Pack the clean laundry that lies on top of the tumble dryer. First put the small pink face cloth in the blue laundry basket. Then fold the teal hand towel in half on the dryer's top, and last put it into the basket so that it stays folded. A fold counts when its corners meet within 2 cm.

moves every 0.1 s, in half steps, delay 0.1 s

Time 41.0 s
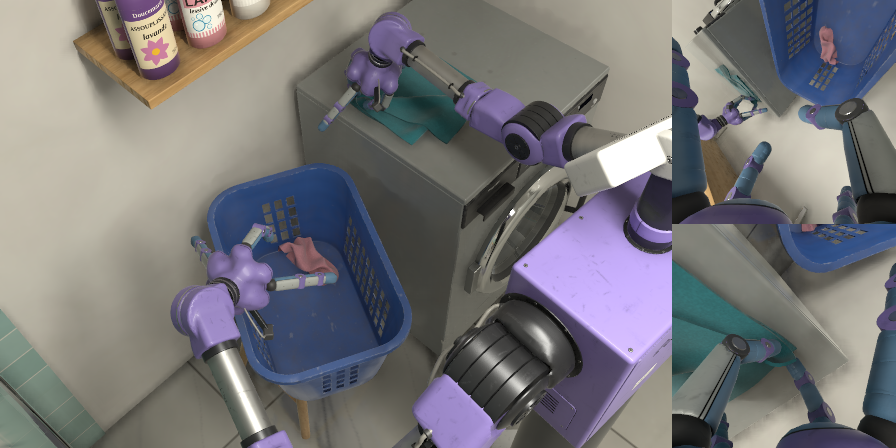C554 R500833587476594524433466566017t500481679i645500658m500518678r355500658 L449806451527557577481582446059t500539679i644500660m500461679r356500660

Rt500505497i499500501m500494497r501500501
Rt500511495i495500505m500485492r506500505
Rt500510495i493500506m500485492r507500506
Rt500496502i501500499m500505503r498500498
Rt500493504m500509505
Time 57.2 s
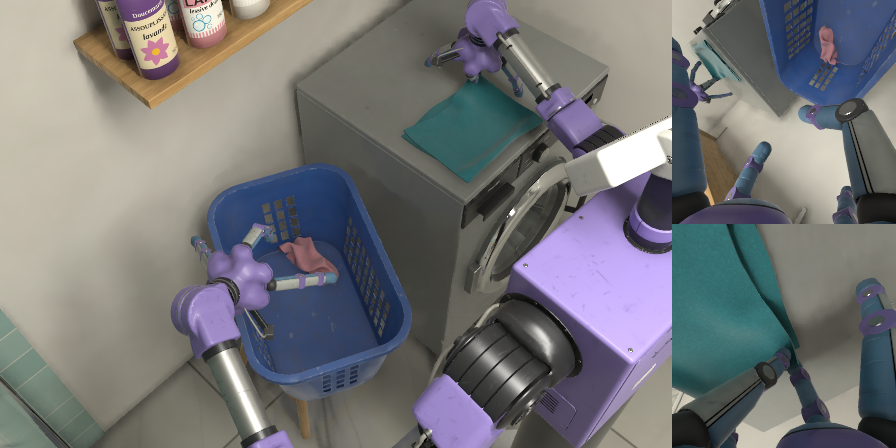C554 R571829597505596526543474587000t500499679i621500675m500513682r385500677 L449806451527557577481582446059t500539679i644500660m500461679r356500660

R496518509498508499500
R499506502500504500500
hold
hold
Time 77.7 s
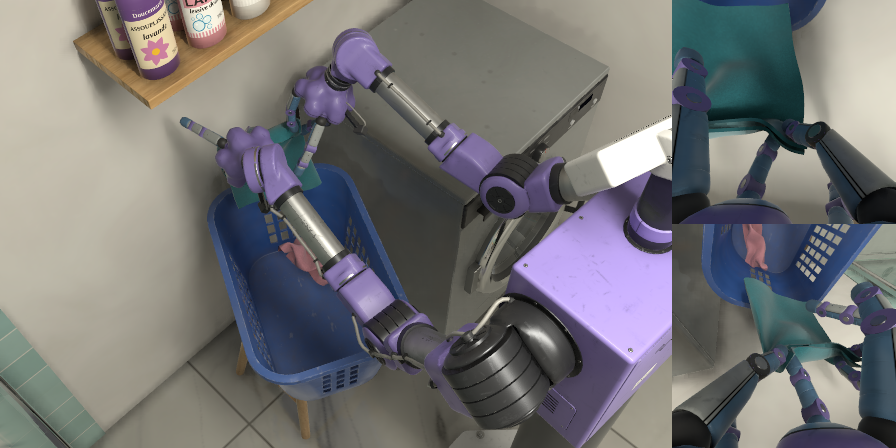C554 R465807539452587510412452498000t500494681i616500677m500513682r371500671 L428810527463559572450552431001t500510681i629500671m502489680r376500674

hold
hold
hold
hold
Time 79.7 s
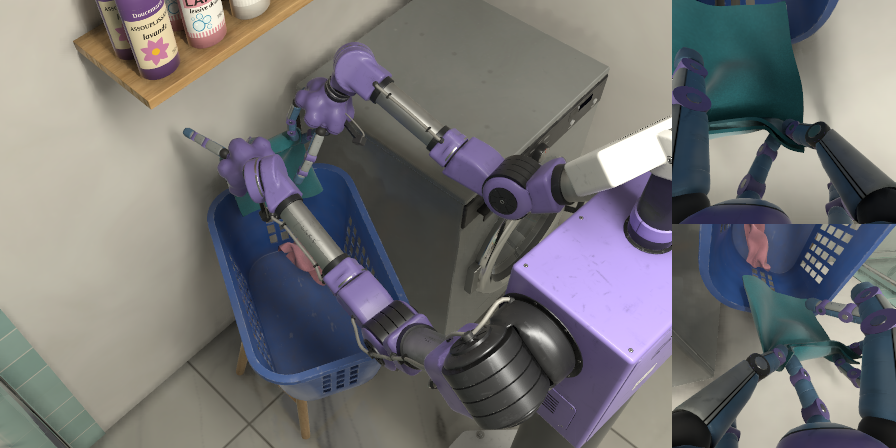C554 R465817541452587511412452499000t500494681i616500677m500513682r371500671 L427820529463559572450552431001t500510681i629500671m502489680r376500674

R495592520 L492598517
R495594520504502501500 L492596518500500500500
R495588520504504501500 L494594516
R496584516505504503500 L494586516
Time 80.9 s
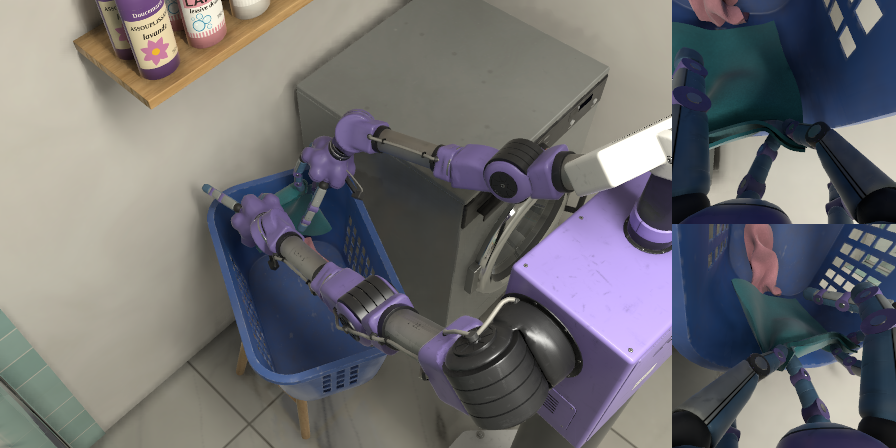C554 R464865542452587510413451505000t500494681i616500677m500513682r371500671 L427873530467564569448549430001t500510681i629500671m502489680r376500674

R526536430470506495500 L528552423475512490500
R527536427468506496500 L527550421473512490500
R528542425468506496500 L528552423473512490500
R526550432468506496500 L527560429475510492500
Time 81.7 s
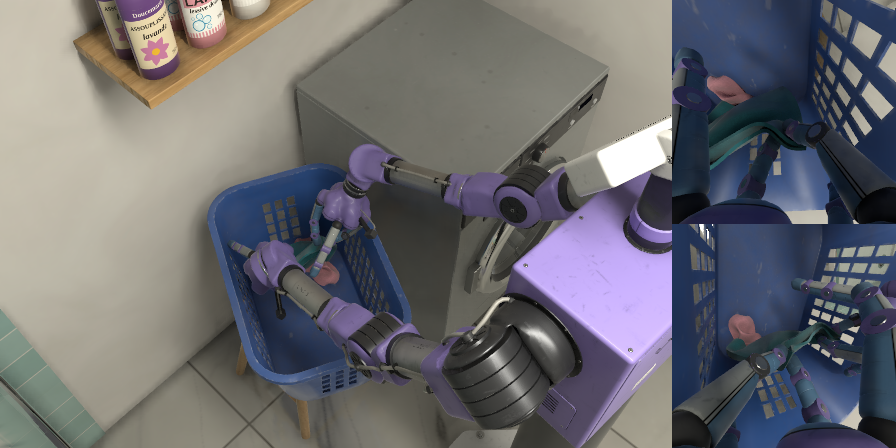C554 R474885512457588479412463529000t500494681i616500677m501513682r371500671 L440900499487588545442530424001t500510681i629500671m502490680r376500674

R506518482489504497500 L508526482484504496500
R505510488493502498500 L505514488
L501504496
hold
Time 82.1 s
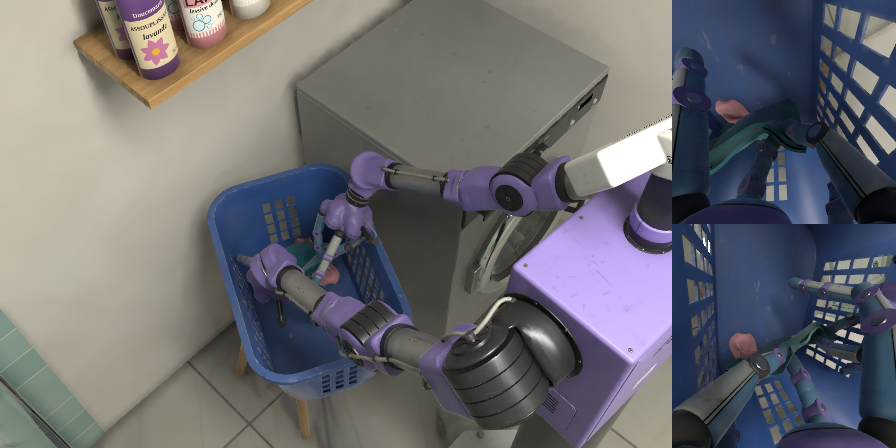C554 R476889507458587473412468534000t500494681i616500677m501513682r371500671 L442906495491592537440525424001t500510681i629500671m502490680r376500674

R500498502
hold
hold
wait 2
R498492500504494499500t500535475m499451459 L509504487496498499500
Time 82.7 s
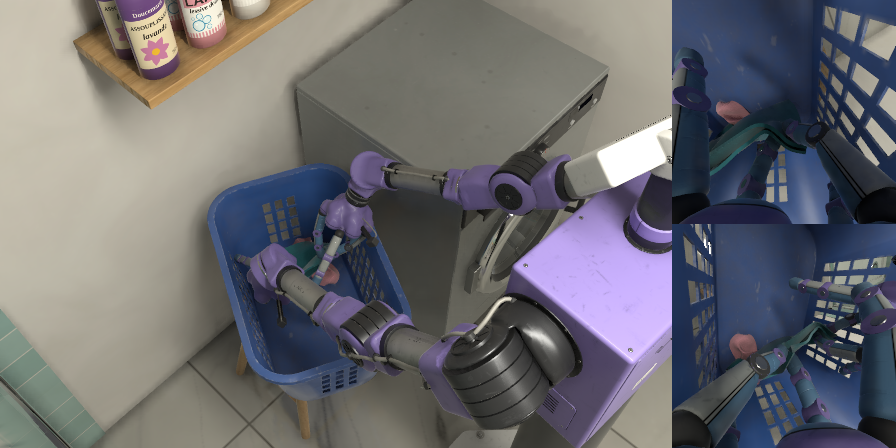C554 R476889507458587473412468534000t500494681i616500677m501513682r371500671 L442906494491593537440524424001t500510681i629500671m502490680r376500674

R498486500504486501500t500522484i508500496m499463472r496500497 L518506475493494498500
R499474502501482504500t500499494i517500491m499491489r490500493 L533512459489492499500
R502464508496484507500t500481497i523500486m499512496 L541514448488494501500
R506446515494484508500t500481499i520500486m499515498r484500487 L547518441486494501500
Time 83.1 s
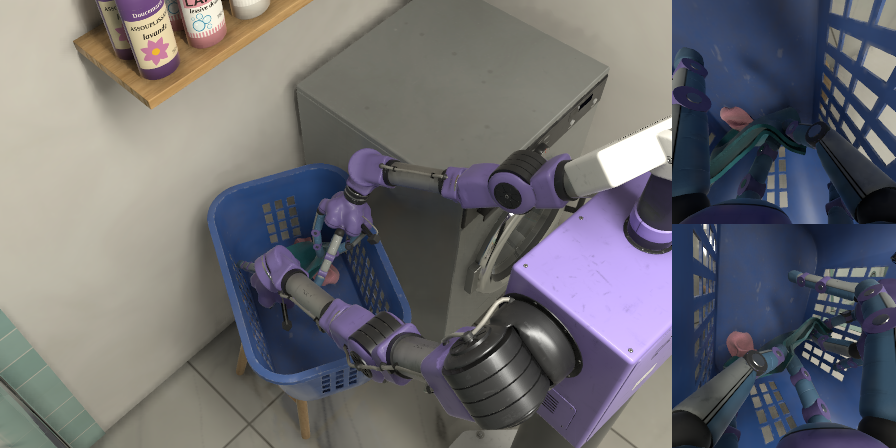C554 R475887507459587471410466526001t500492681i623500674m501513681r369500670 L446907490491594532443522421001t500510681i629500671m502490680r376500674

R511432518494486508500t500481499i514500489m499518501 L547520441485494500500
R512424515494490508500t500492500i509500493m500509502 L542524452485494500500
R519422510495494505500t500498500m500502501 L535534460485494500500
R524414514496500501500t500502501 L531546467485494500500
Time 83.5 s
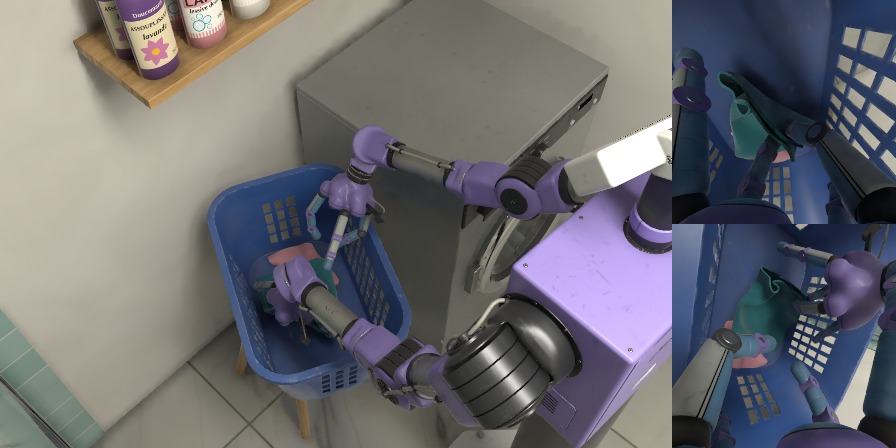C554 R477875510458584465409462519036t500472678i643500660m500527678r357500660 L454910479490597524446515417000t500510681i629500671m503490680r376500674

R532408521498506499500 L528556470485494500500
R535408526499510496500t500501500 L524560473485496500500
R537412526499510496500 L522564474484496500500
R531426523499506496500 L519556477485494500500
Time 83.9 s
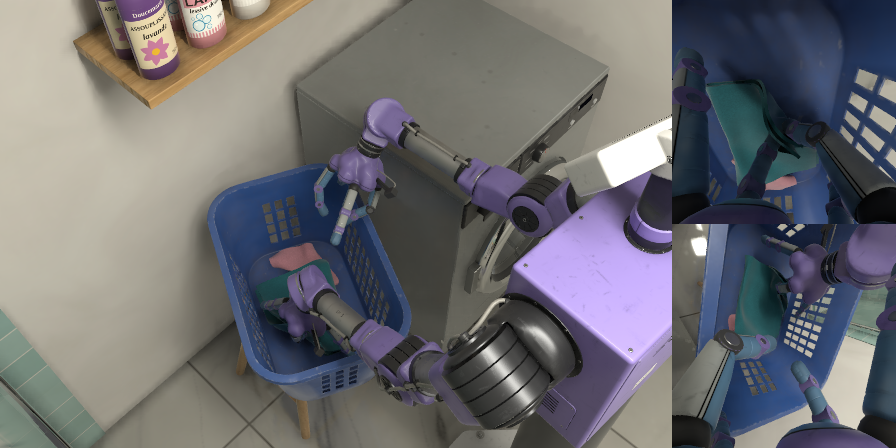C554 R482856514456583465410462521035t500473679i646500657m500527679r355500659 L460921471489599513450506414000t500510681i629500671m503490680r376500674

R523446519499504496500 L515540484490496501500
R513470509 L508524490
R505488503
hold
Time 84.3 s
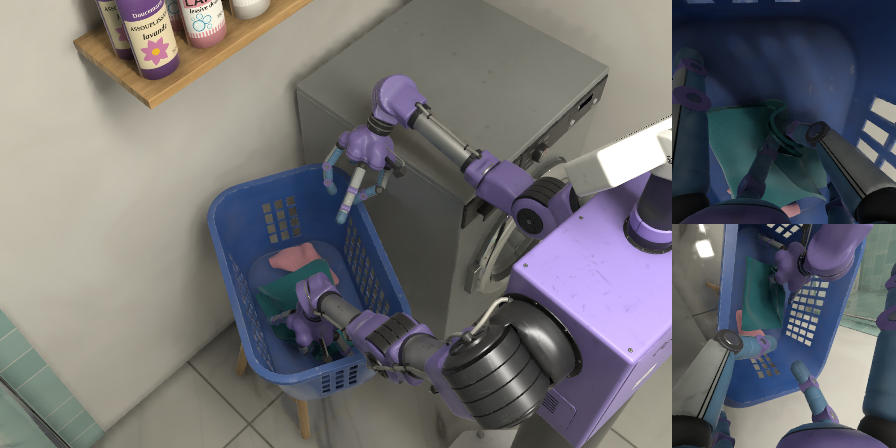C554 R488842519456584468411464526035t500473679i646500657m500527679r355500659 L464932467489599505452499412000t500510681i629500671m503490680r376500674

hold
hold
hold
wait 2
L494496491500502506500
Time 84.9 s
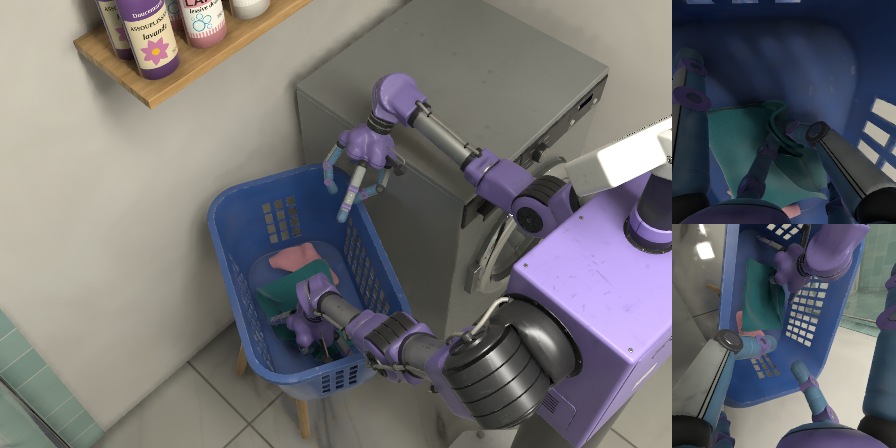C554 R489842519457584467410464526035t500473679i646500657m500527679r355500659 L464932467489599505452499412000t500510681i629500671m503490680r376500674

L484490485499504513500
L477486481499506519500
L472484486500508523500
L475488492501508527500
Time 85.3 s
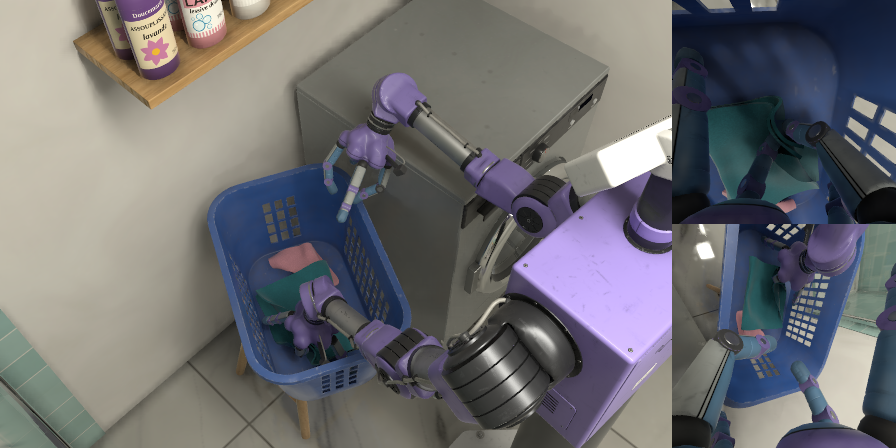C554 R489842519457584467410464526035t500473679i646500657m500527679r355500659 L460930464480598505450494414000t500510681i629500671m503490680r376500674

L479494499501508527500
L484498504500506523500
L489498505499504519500
hold
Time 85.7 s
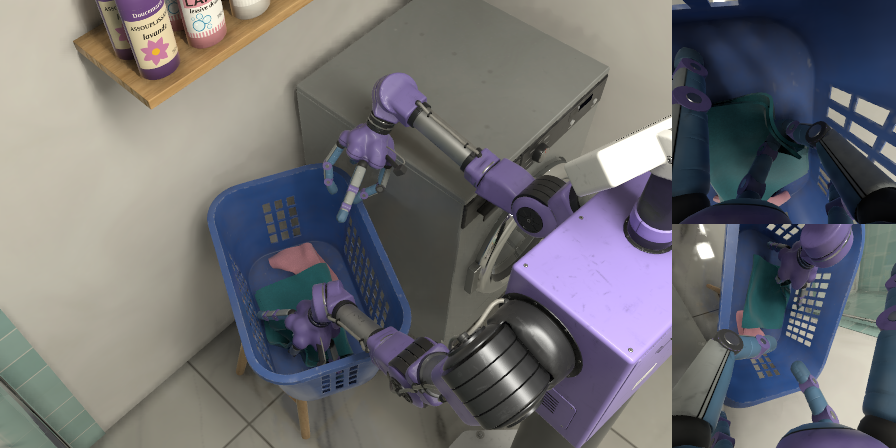C554 R489842519457584467410464526035t500473679i646500657m500527679r355500659 L455928464465594506447486416000t500510681i629500671m503490680r376500674

hold
hold
hold
R507478502 L500500502502502500500t500468476i502500499m497541466r497500498
R516456506 L499498502503502497500t500483487i505500496m497523483r487500491
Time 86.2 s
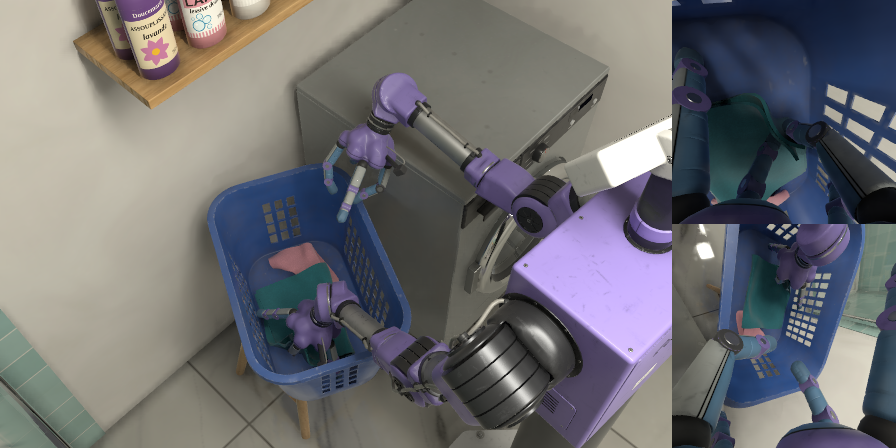C554 R489842519457584467410464526035t500473679i646500657m500527679r355500659 L455928464461592506447483417000t500510681i629500671m503490680r376500674

R521442509 L498490500503504495500t500502496i514500489m497500496r480500485
R523440509 L497480497503504495500t500507498i513500490m497491499r482500487
R523438509 L495462495503504495500t500508499m497490500
R523436511 L492446494503504495500t500507500i507500494m497490501r495500496
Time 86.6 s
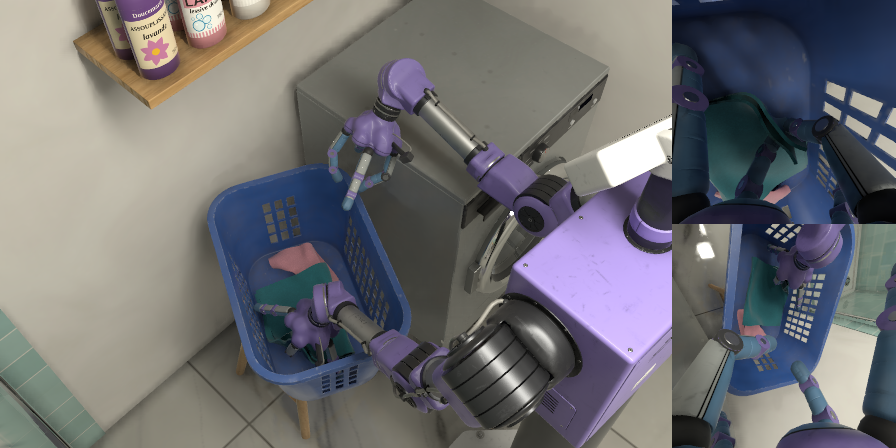C554 R492831520456584468411464526035t500473679i646500657m500527679r355500659 L455926464464593509444487418006t500514679i636500666m502488678r362500665

R523436511 L492434494503504495500t500502500i505500496m499495501r495500496
R523436509 L496424491502504493500i505500496m500499501
R521444509 L497412495502502491500i505500496m501501500
R517454508 L498404499499500490500t500499500i504500496
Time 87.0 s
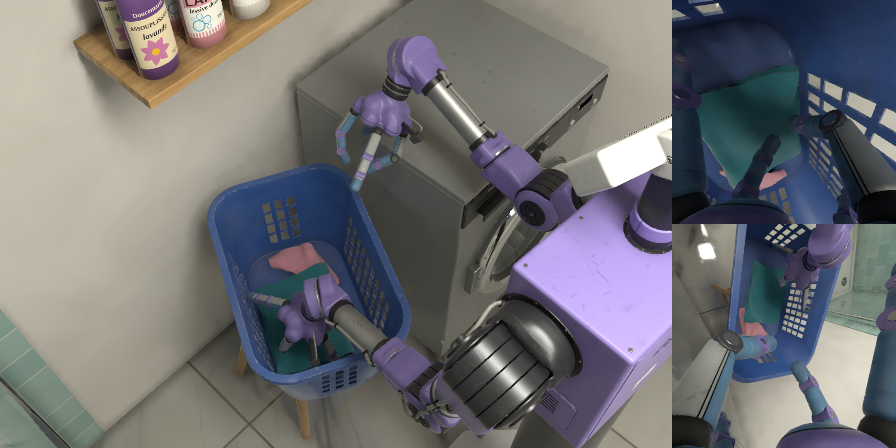C554 R497817522456584468411463526035t500473679i646500657m500527679r355500659 L453912463468594512442491419020t500520679i642500662m499480679r356500659

R510474506 L498398500498498490500m500501500
L498396499497496488500i503500497r497500497
L498396499497496488500i505500496
L496394499498496490500
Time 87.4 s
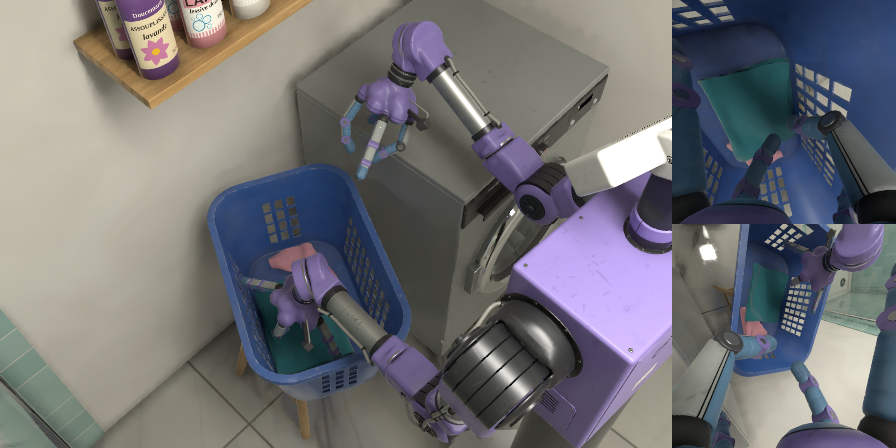C554 R500811523457584467410464526035t500473679i646500657m500527679r355500659 L453891462474596512442495419018t500519679i642500661m500481679r356500659

L495394497496498491500i503500497
L490394492496498491500
L486396487497498488500
L484396485497498488500
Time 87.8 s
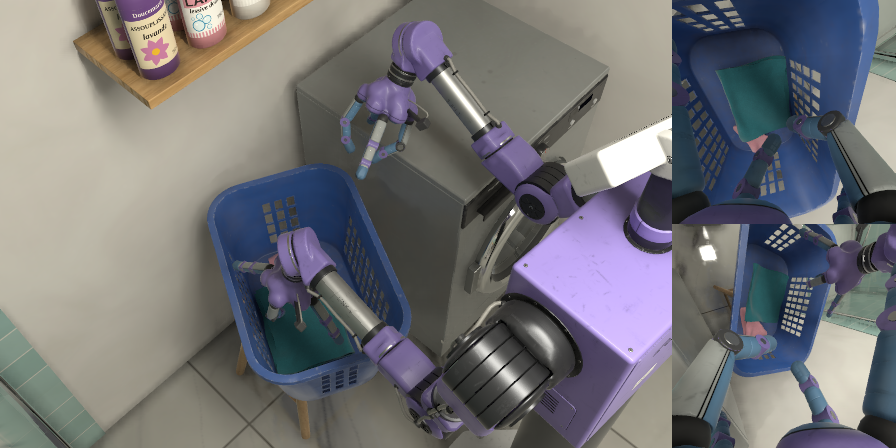C554 R500811523457584467410464526035t500473679i646500657m500527679r355500659 L453868461480597510443497418018t500519679i646500657m500481679r356500660

L482400484497498488500
L479406483499498490500
L482422484498498490500
L484442487498500492500
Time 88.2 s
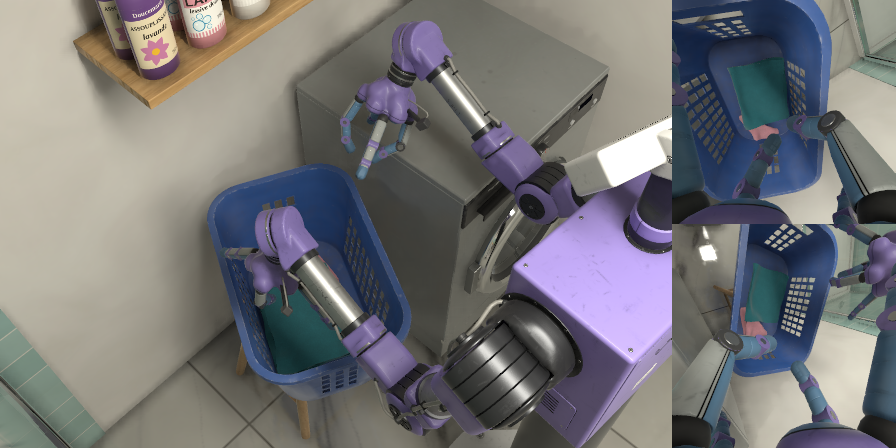C554 R500811523457584467410464526035t500473679i646500657m500527679r355500659 L450847457487599510444501417018t500519679i646500657m500481679r356500660

R500500500 L490468494
hold
hold
hold
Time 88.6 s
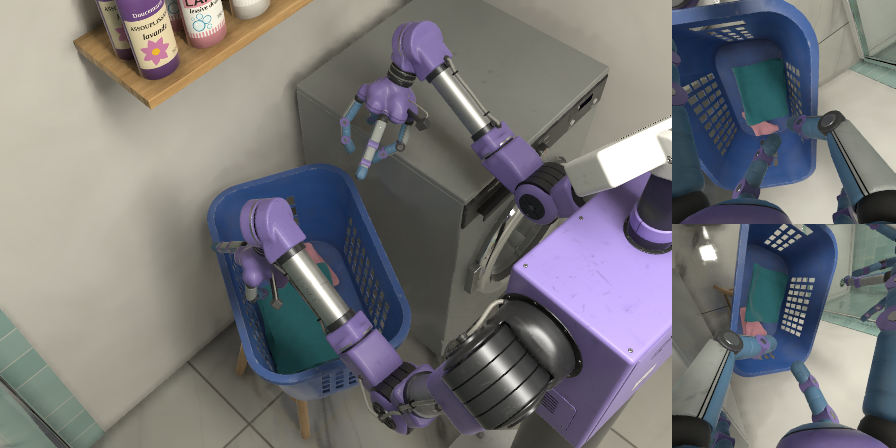C554 R500811523457584467410464526035t500473679i646500657m500527679r355500659 L448839455490599510444502417018t500519679i646500657m500481679r356500660

hold
hold
hold
hold
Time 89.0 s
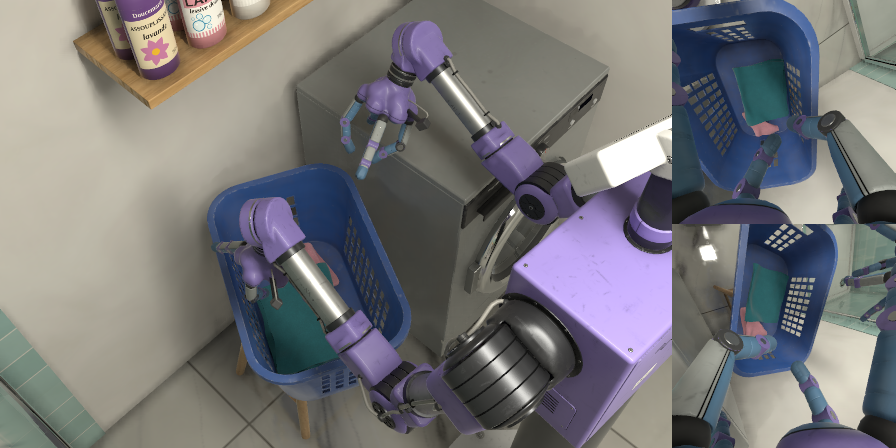C554 R500811523457584467410464526035t500473679i646500657m500527679r355500659 L448839456490599509444502417018t500519679i646500657m500481679r356500660

hold
hold
hold
hold
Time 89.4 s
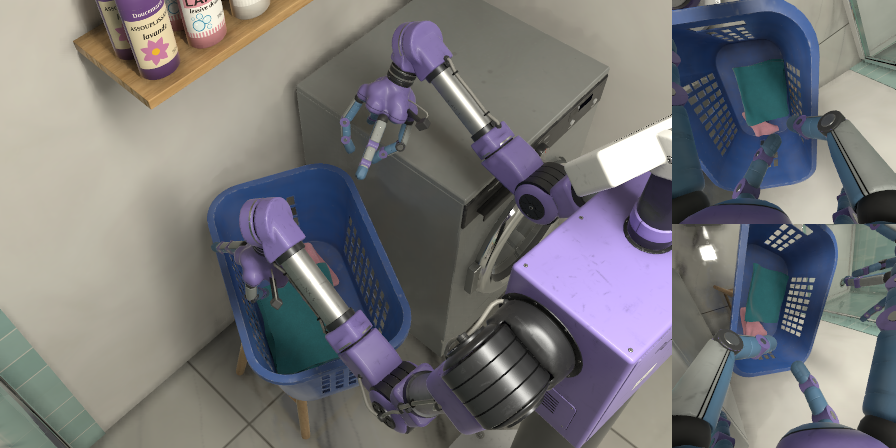C554 R500811523457584467410464526035t500473679i646500657m500527679r355500659 L448839456490599509444502417018t500519679i646500657m500481679r356500660

done
